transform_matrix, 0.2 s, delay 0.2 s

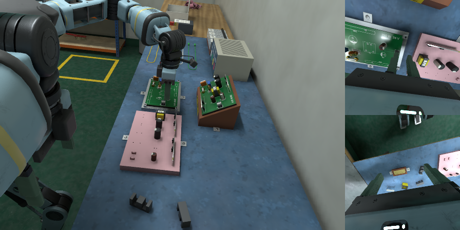R 317 -181 221, 0 0 -100, 0 100 0, 110. L 484 355 59, 0 0 -100, -1 -100 0, 23. Base. Camera 499 -446 545, 2 81 -59, 99 5 9
right matrix: -1.000 0.000 0.000 0.317 0.000 1.000 0.000 -0.181 0.000 0.000 -1.000 0.221; gripper: 0.110
left matrix: 1.000 -0.007 0.001 0.484 -0.007 -1.000 -0.001 0.355 0.001 0.001 -1.000 0.059; gripper: 0.023
base: 0.000 0.000 0.000

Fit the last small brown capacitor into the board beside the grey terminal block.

right matrix: -1.000 0.001 0.000 0.317 0.001 1.000 0.000 -0.181 0.000 0.000 -1.000 0.221
left matrix: 1.000 -0.007 -0.001 0.478 -0.007 -1.000 -0.002 0.249 -0.001 0.002 -1.000 0.060; gripper: 0.025
